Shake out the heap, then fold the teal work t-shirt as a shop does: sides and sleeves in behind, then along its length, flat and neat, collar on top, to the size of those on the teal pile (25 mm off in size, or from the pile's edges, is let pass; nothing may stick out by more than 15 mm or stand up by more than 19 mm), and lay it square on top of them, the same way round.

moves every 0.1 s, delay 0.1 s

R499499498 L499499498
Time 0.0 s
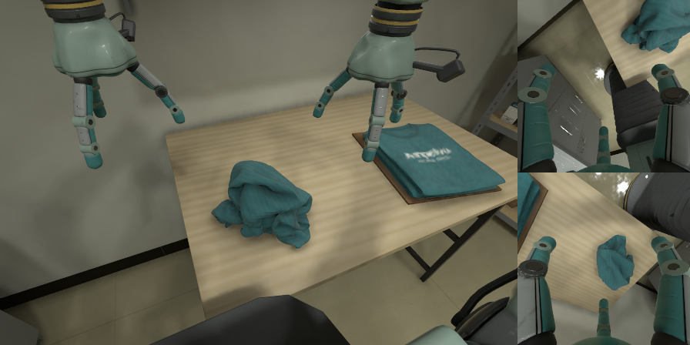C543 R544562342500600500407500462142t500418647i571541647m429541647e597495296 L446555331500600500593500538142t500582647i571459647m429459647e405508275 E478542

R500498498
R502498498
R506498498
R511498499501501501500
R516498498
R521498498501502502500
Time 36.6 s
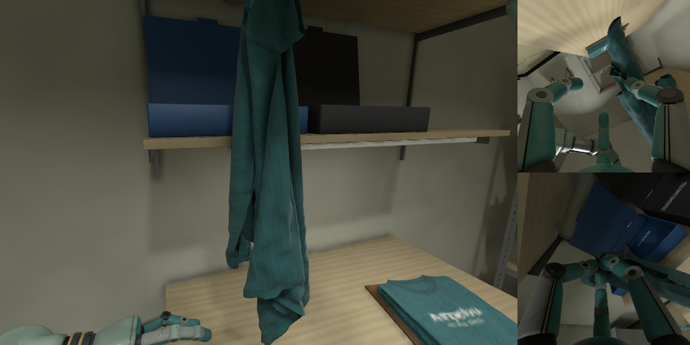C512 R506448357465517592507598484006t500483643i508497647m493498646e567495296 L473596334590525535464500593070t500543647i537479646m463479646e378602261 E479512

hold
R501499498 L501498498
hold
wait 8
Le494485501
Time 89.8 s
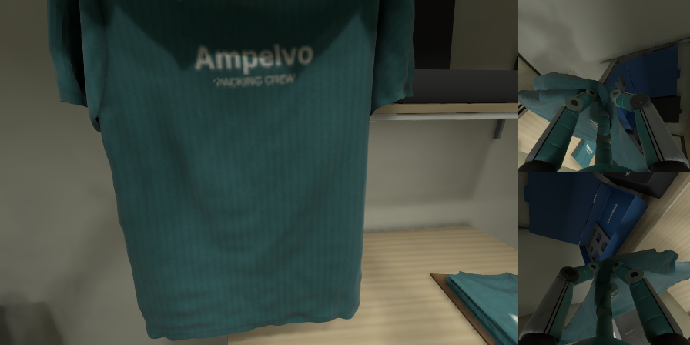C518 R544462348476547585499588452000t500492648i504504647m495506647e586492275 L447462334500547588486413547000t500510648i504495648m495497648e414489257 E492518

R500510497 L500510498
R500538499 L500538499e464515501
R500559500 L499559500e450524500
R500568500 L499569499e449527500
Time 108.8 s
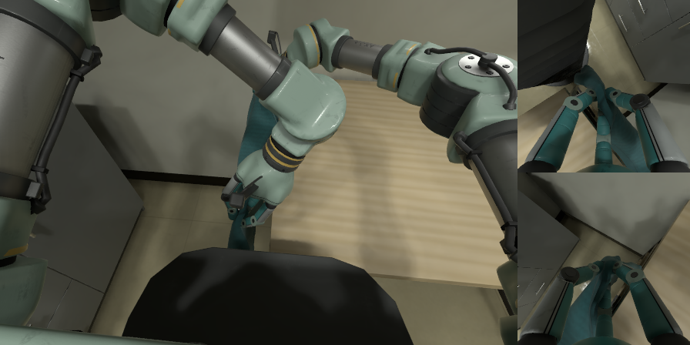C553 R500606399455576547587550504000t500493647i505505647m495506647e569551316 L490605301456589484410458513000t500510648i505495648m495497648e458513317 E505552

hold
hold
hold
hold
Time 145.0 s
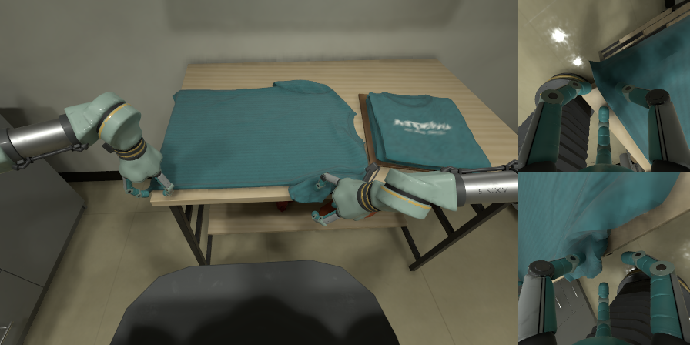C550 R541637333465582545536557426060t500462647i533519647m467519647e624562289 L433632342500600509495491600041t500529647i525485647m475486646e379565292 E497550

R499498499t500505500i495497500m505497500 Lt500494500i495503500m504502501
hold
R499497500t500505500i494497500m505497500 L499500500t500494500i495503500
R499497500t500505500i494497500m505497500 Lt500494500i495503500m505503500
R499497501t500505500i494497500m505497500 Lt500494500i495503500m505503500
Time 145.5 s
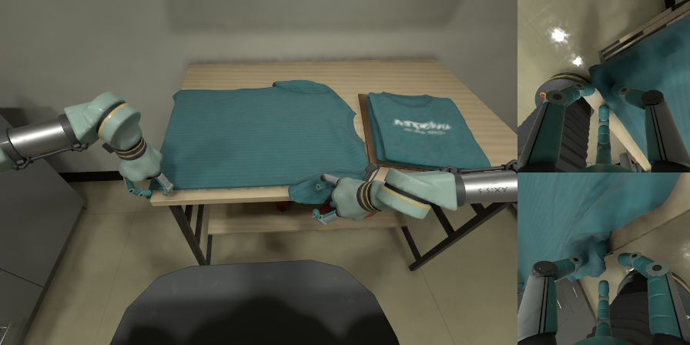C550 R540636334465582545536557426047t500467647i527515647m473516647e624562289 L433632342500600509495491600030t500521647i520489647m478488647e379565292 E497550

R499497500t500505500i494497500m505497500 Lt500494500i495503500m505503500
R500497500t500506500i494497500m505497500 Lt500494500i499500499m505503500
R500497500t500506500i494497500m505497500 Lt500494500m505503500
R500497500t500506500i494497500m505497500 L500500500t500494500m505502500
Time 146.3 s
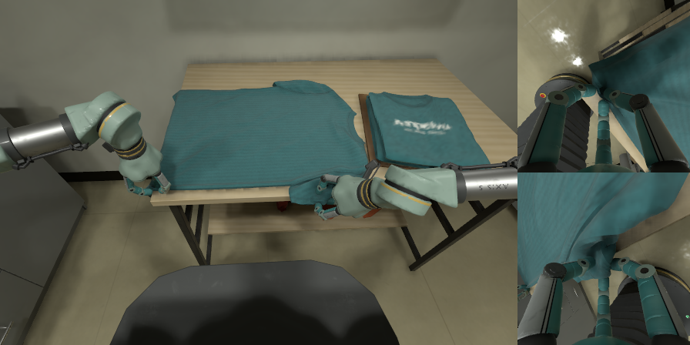C551 R540635334465582545536557426020t500479647i513508647m484509647e624561289 L433632343500600509495491600012t500507647i519489647m488493647e379565292 E497550

Rt500506500i496497500m504498500 L500500499t500494500m505503500
R500497500t500506500i495497500m505497500 Lt500498499m506504499
R500497500t500507499i495497500m505497500 Lm507505499
R500497501t500502499i495497500m505497500 Lt500490495i492505497m510507494
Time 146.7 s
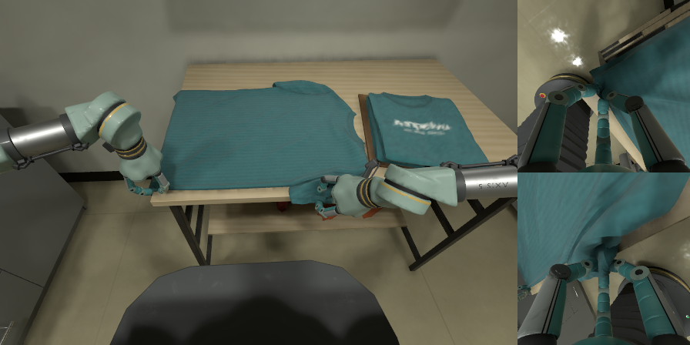C550 R540635335465582545536557426011t500483648i509505647m488507647e624561290 L433632343500600509495491599010t500506648i518489647m490493648e379565292 E497550

Ri494497499m506497499 Lt500477486i477514486m525515481
R499498501i494496499m506496499 Lt500467476i467520473m536521465
R498497501i493496499m507496499 Lt500465473i468519472m538524460
Rm508496498 Li471518474
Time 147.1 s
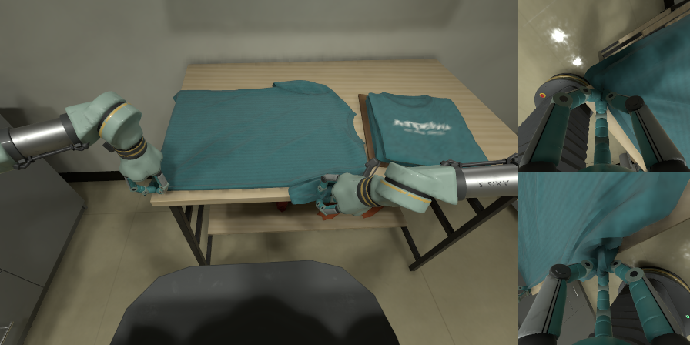C551 R540634335465582545536556426007t500483647i506502649m490504649e624560290 L433632343500600509495491599001t500503646i509493642m495490647e380565292 E497550

R499496500t500508497i488495493m512495493 Lm534527462
Rt500521489i473486478m528486479 Lt500468474
Rt500531480i462479461m539480462
Rt500531480i461479460m540480461
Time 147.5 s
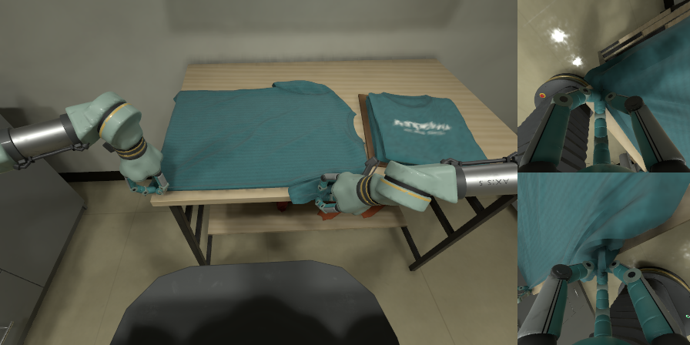C551 R540634335465582545536557426003t500485646i505501648m491502648e624560290 L433632343500600509495491599001t500503646i509492642m495490646e380566292 E497550

Rt500529482i463480464m538481465
Rt500531479i461479459m541480460
Ri461478458m541480459
Rt500532478i460478457m542479458
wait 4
R501498497499501499500 L499499498
R504496494497502499500 L499498498
R506495492495503498500 L499496497
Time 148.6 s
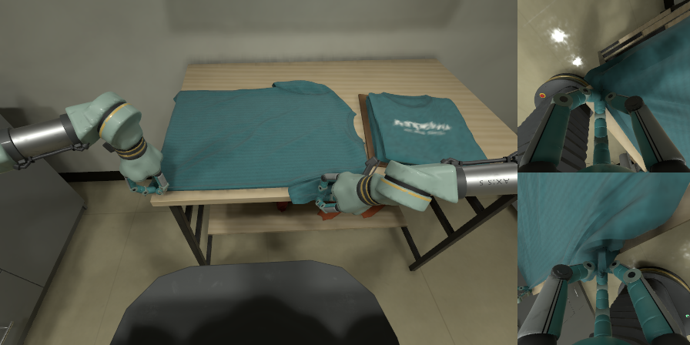C551 R540633335465582545536556425002t500486646i505502648m491502648e624559290 L433632343500600509495491599001t500503646i509493642m495490646e379565292 E497550

R508494490494503498500 L500495497
R508493489494504497500 L500494497
R509493488493504497500 L500493497
R509493488493504496500 L500493497
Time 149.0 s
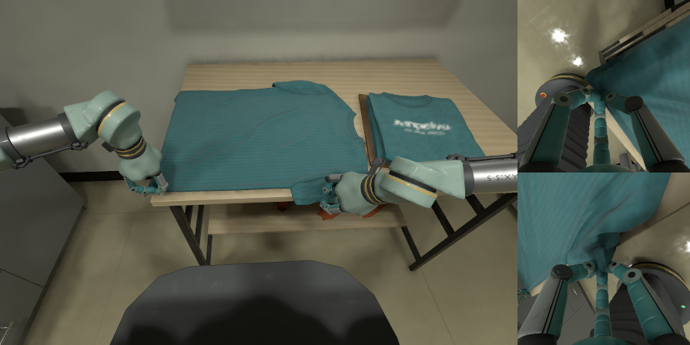C551 R543632332469586541534550420002t500486646i505502648m491502648e624557289 L433631342500600509495491600001t500503646i509493642m495490646e379565292 E497550

R510493488492504497500 L500493497
R510493488492504496500m541479458 L500493497
R511493487492504497500 L500493497
R510493487492504496500 L500493497
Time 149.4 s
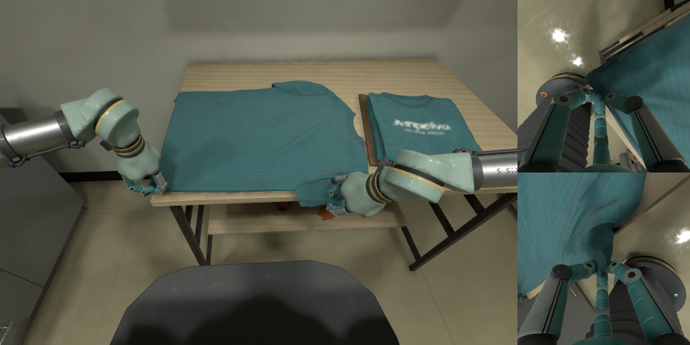C551 R546631329473590536532543416002t500486646i505502648m491502648e625554289 L433629342500600509495491600001t500503646i509493642m495490646e379564292 E497550

R510493488492504497500 L500493497
R509493489493504497500 L500493497
R510493489493504497500e500490499 L499493497
R509493490494504497500e499491500 L499494497
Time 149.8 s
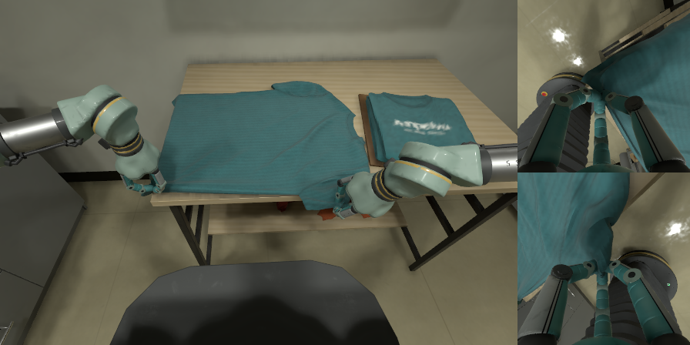C551 R549629325478593529530534411002t500486646i505502648m491502648e626551288 L433627341500600509495491600001t500503646i509493642m495490646e379563291 E497550

R508494490494504497500i460478456e500492500 L499495497
Re499495501
hold
R502498498
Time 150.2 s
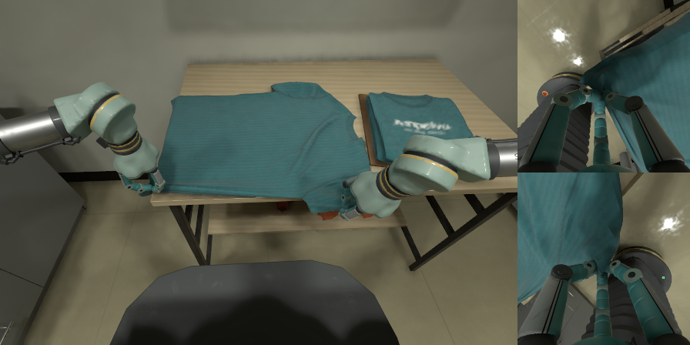C551 R551627323481595525528530409002t500486646i505502648m492502648e626549287 L433626341500600509495491600001t500503646i509493642m495490646e378562291 E497550

hold
L499498499
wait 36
R499499497499501499500 L499499498
R497499495498501498500 L499499497
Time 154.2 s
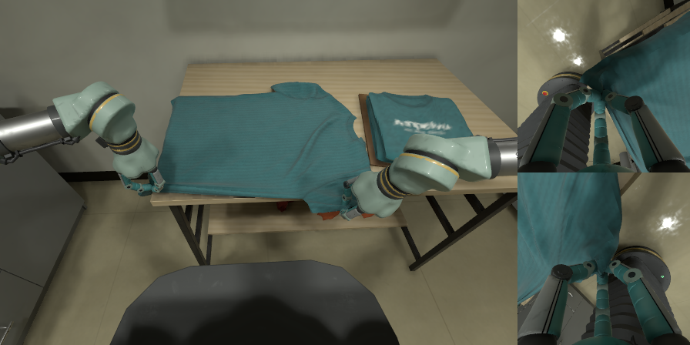C551 R551627322481595524528529408002t500486646i505502648m492502648e626549287 L433626340500600509495491600001t500503646i509493642m495490646e378562291 E497550

R496499493496502497500 L498500495
R495499492495502496500 L498500494
R494499492494503496500 L498500493
R493498491494503496500 L498500493
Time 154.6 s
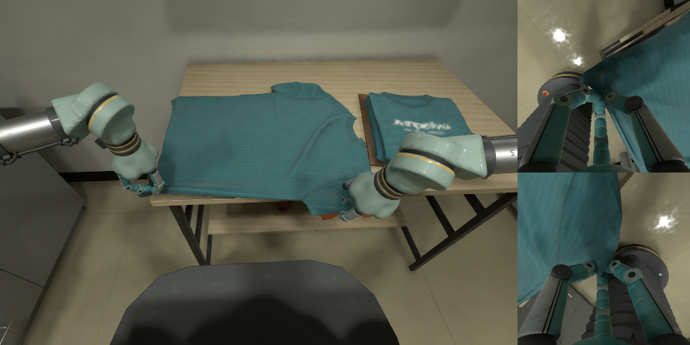C551 R550627321484597521527525407002t500486646i505502648m492502648e623548291 L432626339500600509495491600001t500503646i509493642m495490646e377562290 E497550

R493498491494503496500 L498500492
R493499490494503496500 L498501492
R493499490494502495500 L498501492
R493499491494502495500t500531478 L497501492
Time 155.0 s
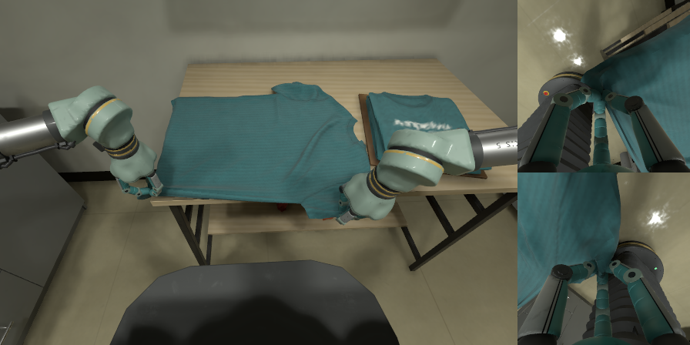C551 R548627318488598515525518405002t500486646i505502648m492502648e619547295 L432626337500600509495491600001t500503646i509493642m495490646e376562289 E497550

R493499491494502496500 L497500493
R493499492494503496500 L498500493
R494499492495503496500 L499500493
R495499492495502497500 L499500494
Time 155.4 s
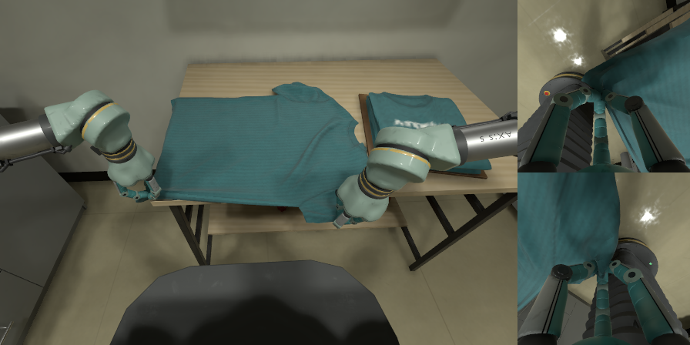C551 R546627315493599509523510403002t500486646i505502648m492502648e615546299 L431627335500600509495491600001t500503646i509493642m495490646e375563288 E497550

hold
R498498496498501499500 L499499497
hold
hold
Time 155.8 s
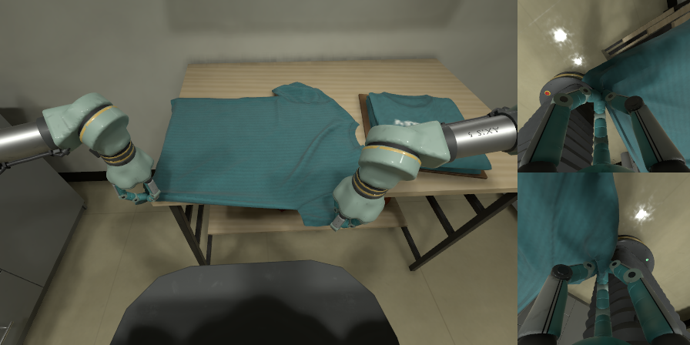C551 R545627314495600506522506403002t500487646i505502648m492502648e613545301 L431627334500600509495491600001t500503646i509493642m495490646e375563287 E497550

hold
R500493500 L500496500
R500487502 L500494501499500500500
R500481505 L500491503
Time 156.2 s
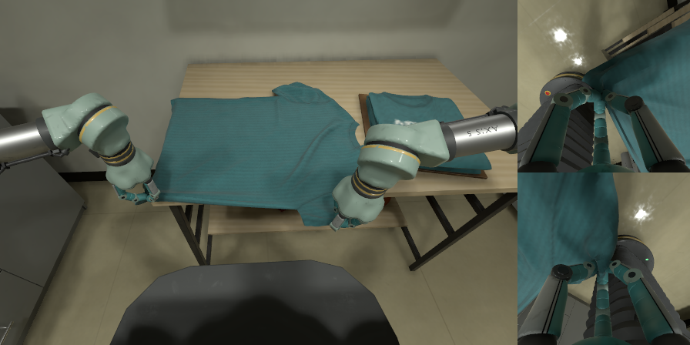C551 R545626314496600506522506403002t500487646i505502648m492502648e613544301 L431627334500600509495491600001t500503646i509493642m495490646e375563287 E497550

R500478507501501500500e498484499 L500491504
R500477509 L500490505498500500500
R500475511 L499490505
R500475513501501499500 L499490506498500500500
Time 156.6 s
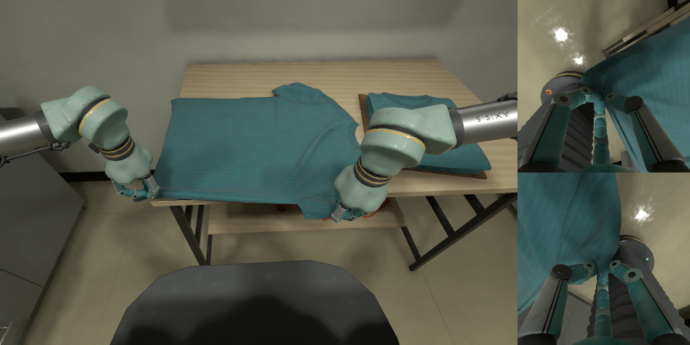C551 R545621316496600506521507403002t500487646i505502648m492502648e613541300 L431625336500600507495493600001t500503646i509493642m495490646e375562288 E497550

R500474515 L499490506498500500500
R500474517 L500490508
R499473520501501500500 L500489508498500500500
R499474523501501500500 L499489509498500500500
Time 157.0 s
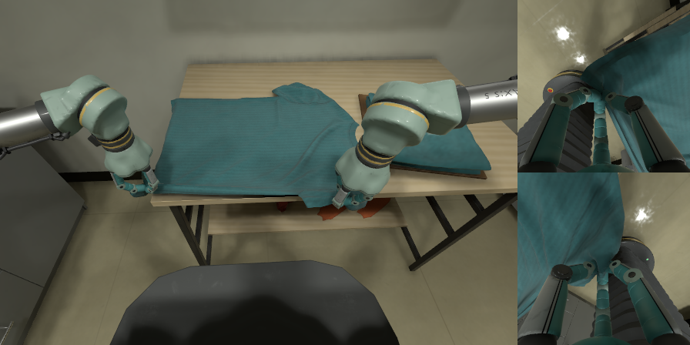C551 R545613321496600507521508402002t500487646i505502648m492502648e613536300 L431622338500600505495495600001t500503646i509493642m495490646e377560290 E497550

R499474526 L499489510498500500500
R499475529501501500500 L499491511498500500500
R499476532501501500500 L500491512498500500500
R499479534501501499500 L499492513498500500500
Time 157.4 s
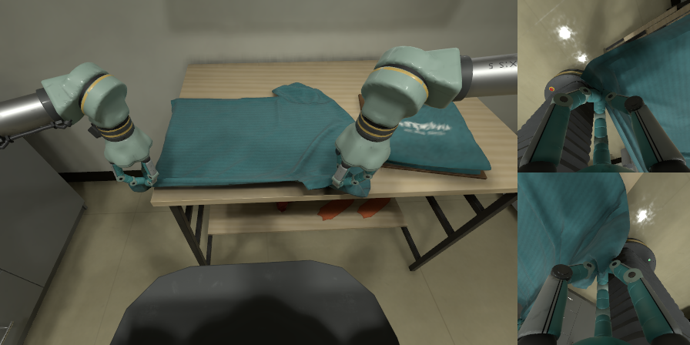C551 R545606330496600508520509402002t500486646i505502648m492502648e611532300 L431620341500600503495497600001t500503646i509493642m495490646e378558292 E497550

R499481536501501499500 L499492513498500500500
R499483539502501499500 L499493514497500500500
R498485541 L499494514
R498488542502502500500 L499494515497500500500
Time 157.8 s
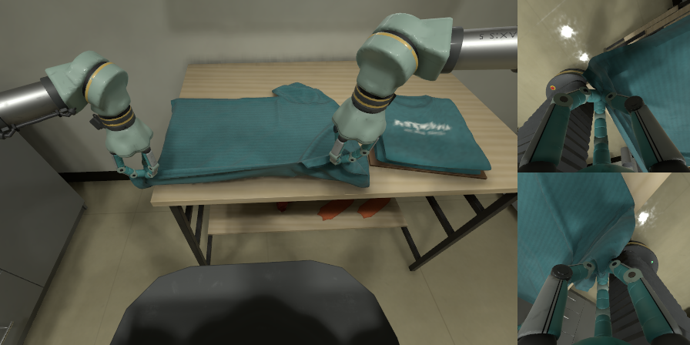C551 R544600341497600509519509402002t500486646i505502648m492502648e608529302 L430618345500600500495500600001t500503646i509493642m495490646e381556294 E497550

R498490543 L500495515
R499494543 L499496515498500500500
R499497543502501499500 L499498515498500500500
R499500541 L499499514498500500500
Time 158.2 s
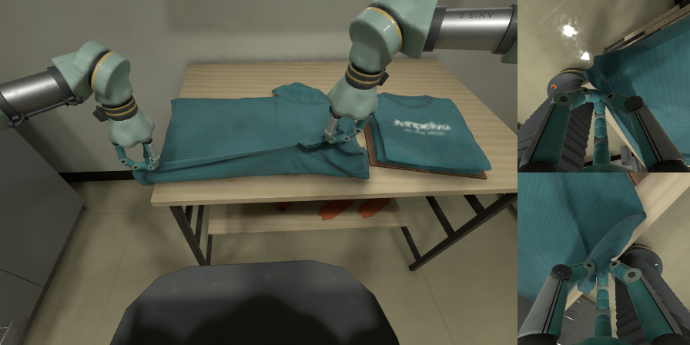C551 R544598356497599510518510402002t500486646i505502648m492502648e600529307 L430617351500600497495503600001t500503646i509493642m495490646e385555298 E497550

R498503539502501499500 L499500514497500500500
R498506538502501500500 L500501513
R499509537502502500500 L499501513498500500500
R499511535 L499502512498500500500
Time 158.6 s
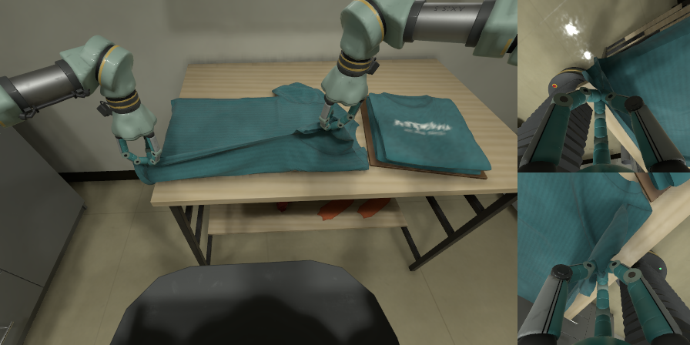C551 R543600368498599511517512402002t500486646i505502648m492502648e594531311 L430617355501600494495506600001t500503646i509493642m495490646e389554301 E497550

R499513533 L499503512498500500500
R499515531502501499500 L499504511498500500500
R499518529 L500505511498500500500
R500519527502501499500 L499505510498500500500
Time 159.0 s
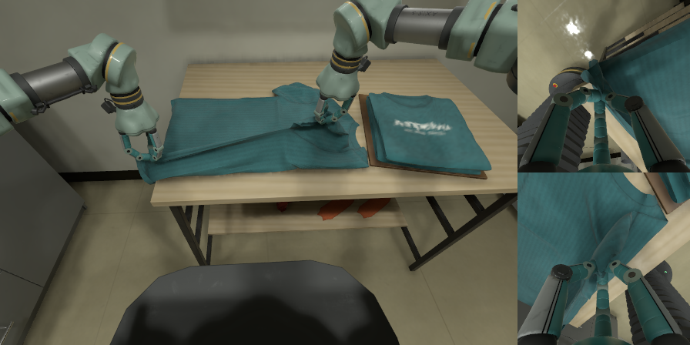C551 R543604379498599512516513402002t500486646i505502648m492502648e587535316 L430619359501600492495508600001t500503646i509493642m495490646e393555303 E497550

R500520525502501500500 L500506509498500500500
R500521522502501500500 L500506508498500500500
R500521520 L500506507498500500500
R500522517502501500500 L500506507498500500500
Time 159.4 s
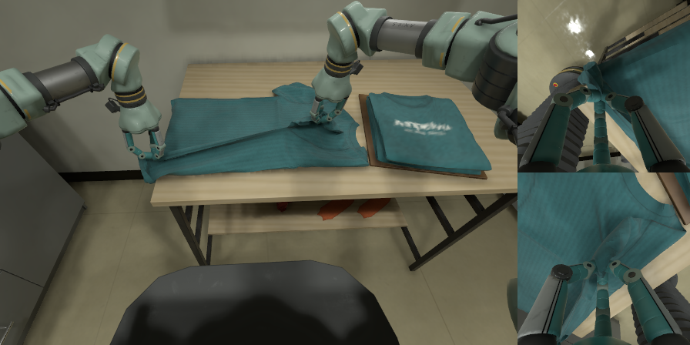C551 R542610386498599514515514402002t500486646i505502648m492502648e582539318 L430620362501599490495510599001t500503646i509493642m495490646e395555305 E497550

R500521515 L499506506
R500521513 L499507505498500500500
R500520511501501499500 L500506505
R500520509501501499500 L500506504
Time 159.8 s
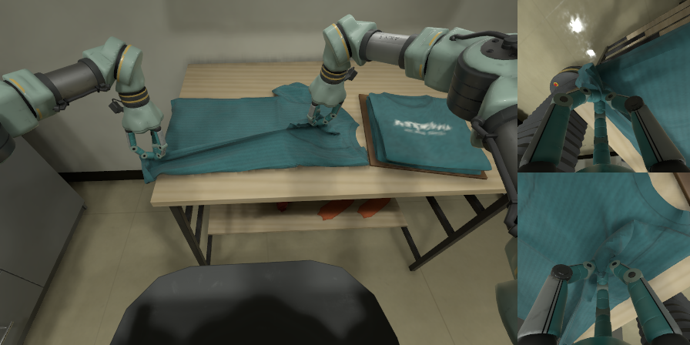C551 R542618391499599515514515402002t500486646i505502648m492502648e576546321 L430623364501599487495513599001t500503646i509493642m495490646e400557307 E497550

R501518507 L500505504499501500500
R501513504
R501506501501501500500
hold
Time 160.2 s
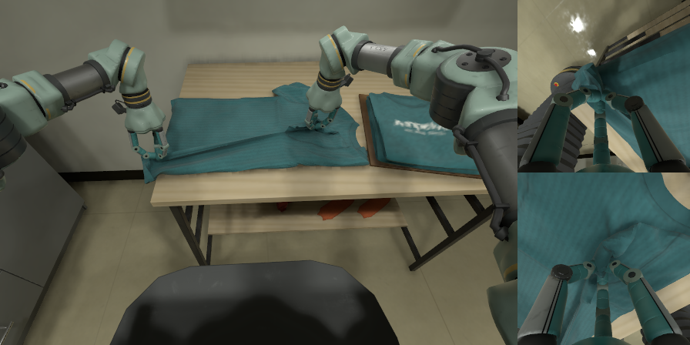C551 R542623393499599515514515402002t500486646i505502648m492503648e574550321 L430625366501599486496514599001t500503646i509493642m495490646e402558308 E497550

L500499498
hold
R501499499
hold
hold
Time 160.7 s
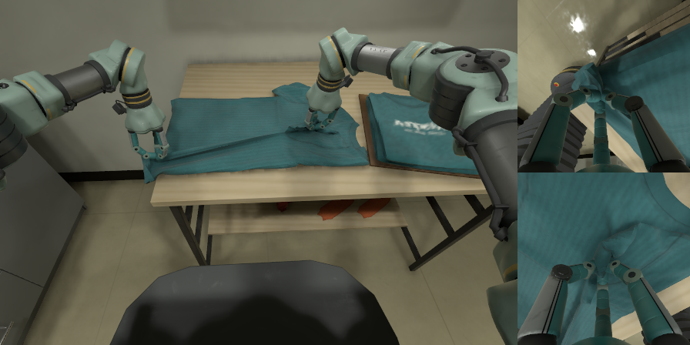C551 R542623393499599516514516402002t500486646i505502648m492503648e574550322 L430625366501599486496514599001t500503646i509493642m495490646e402558308 E497550

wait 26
R501498497
R501498496 L500499497 B501500500
R501498495 L500499495 B503500500
R501499494 L500499493 B505500500
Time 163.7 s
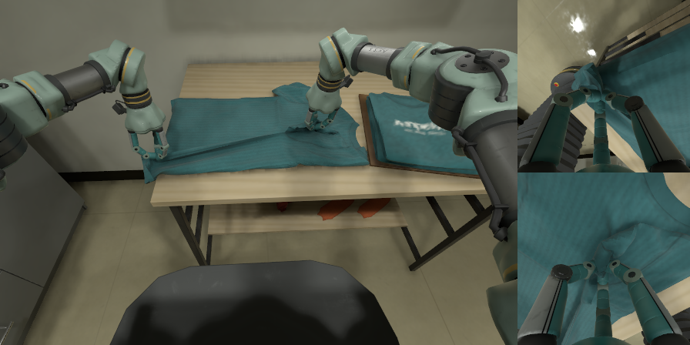C551 R542623393499599516513516402002t500486646i505502648m492503648e574550322 L430625366501599486496514599001t500503646i509493642m495490646e402558308 E497550

R501499493 L500499492 B506500500
R501499491 L500499491 B507500500
R502498488 L501498489 B508500500
R502498486 L501498487 B509500500
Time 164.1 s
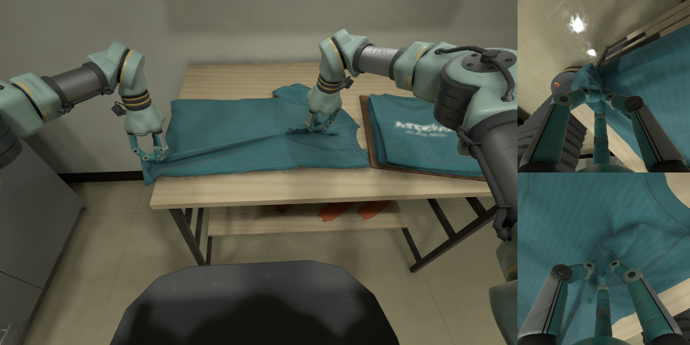C551 R542623391499599516513516402002t500486646i505502648m492503648e577549321 L430625363501599486496514599001t500503646i509493642m495490646e399558307 E497550

R502498485 L501498485 B510500500
R502498484 L501499483 B511500500
R501498482 L501499482 B513500500
R502499481 L500499481 B514500500
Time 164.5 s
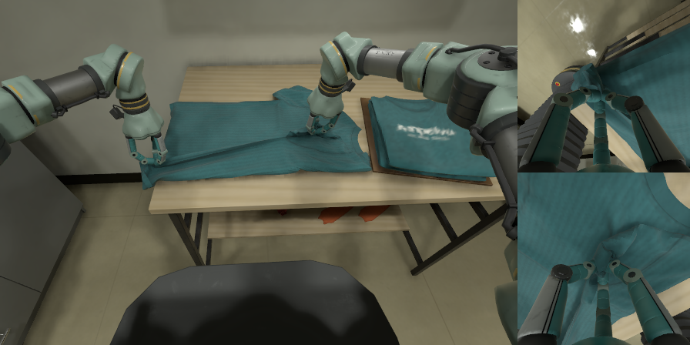C551 R542623388499599516513516402002t500486646i505502648m493503648e580548320 L430625360501599487496513599001t500503646i509493642m495490646e396558306 E497550

R501499480 L500499480 B515500500
R502499479e511494496 L501499479 B515500500
R502498477 L501499478 B516500500
R502498476 L501499477 B516500500
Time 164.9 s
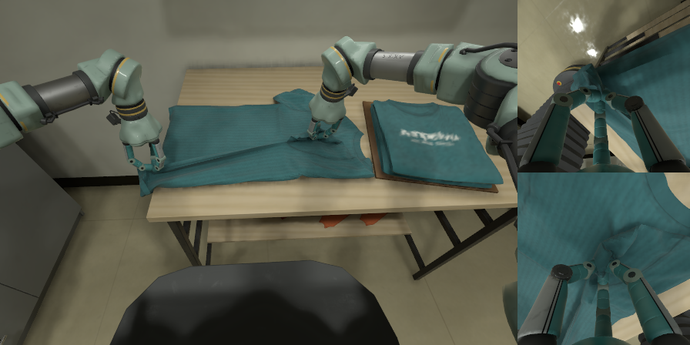C551 R543623382499599516514516402002t500486646i505502648m493503648e586546318 L430625354501599487496513599001t500503646i509493642m495490646e391558303 E497550

R502498476 L501498476 B517500500
R502498475 L501498476 B517500500
R502498475 L501498475 B518500500
R502498474 L501499475 B518500500
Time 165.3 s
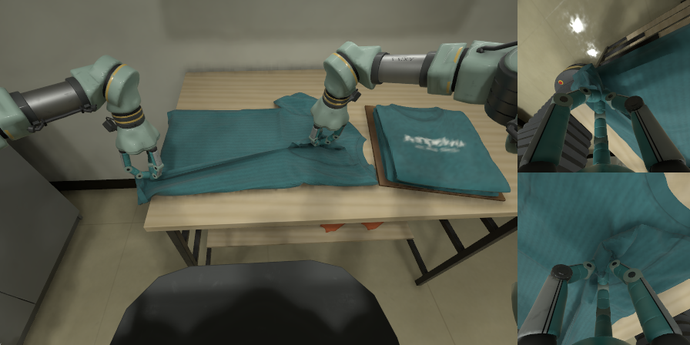C551 R543623375499599516513516402002t500486646i505502648m493503648e591544316 L431625347501599487496513599001t500503646i509493642m495490646e386558299 E497550

R502498474 L501498474 B519500500
R502499474 L502499474 B519500500
R502499474 L501498474 B518500500
R502499474 L502499475 B518500500
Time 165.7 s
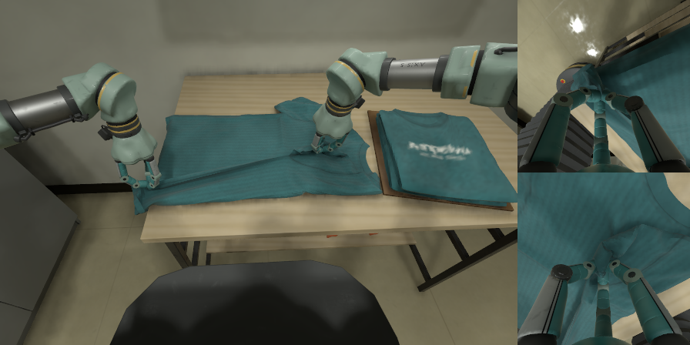C551 R543623368499599516513516402002t500486646i505502648m493503647e594543314 L431625340501599487496513599001t500503646i509493642m495490646e383559296 E497550

R502498474 L501498475 B518500500
R502498475 L501499475 B518500500
R502499476 L501499476 B517500500
R502499476 L501499477 B516500500
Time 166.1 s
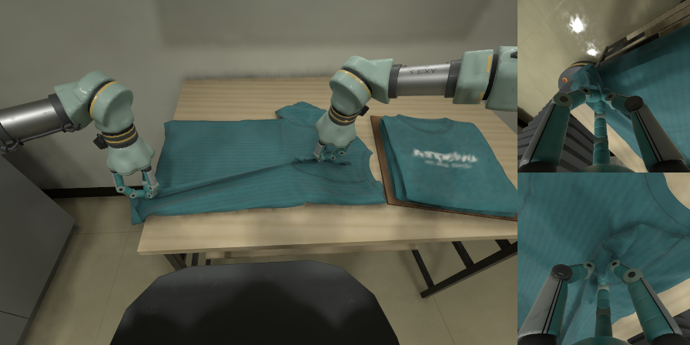C551 R544623360499599516513516402002t500486646i505502648m493503647e599542312 L431625332501599487496513599001t500503646i509493642m495490646e379559292 E497550

R502498477 L501499477 B516500500
R502498477 L501498478 B515500500
R502498479 L501498479 B514500500
R501499480 L501499481 B513500500
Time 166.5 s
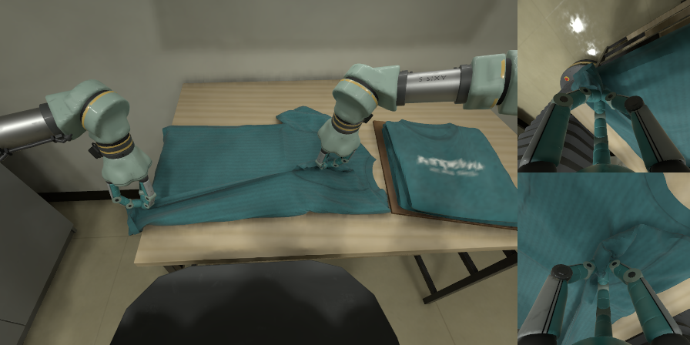C551 R544623354499599516513516402002t500486646i505502648m493503647e602542309 L432625326501599487496513599001t500503646i509493642m495490646e376560289 E497550

R501498481 L501499482 B513500500
R501499483 L501499483 B511500500
R502499485 L501499485 B510500500
R502499486 L500498486 B509500500
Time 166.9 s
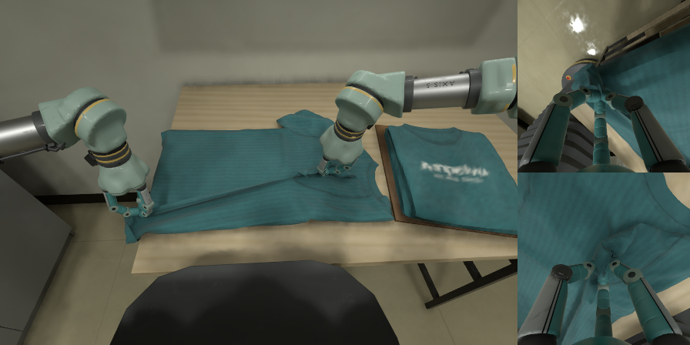C551 R544623348499599516513516402002t500486646i505502648m493503647e604541308 L432625320501599486496514599001t500503646i509493642m495490646e374560287 E497550

R502498487 L500498488 B508500500
R501499489 L500499490 B506500500
R501498491 L501499491 B505500500
R501498492 L501499492 B504500500
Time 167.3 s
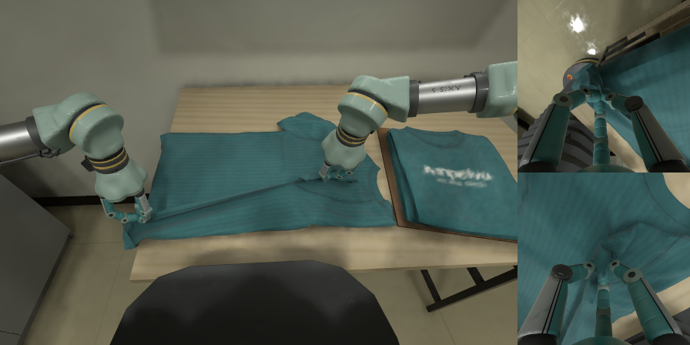C551 R545623345499599516514516402002t500486646i505502648m493503647e605541307 L432625318501599486496514599001t500503646i509493642m495490646e373560285 E497550

hold
B501500500
Rm539478459
hold
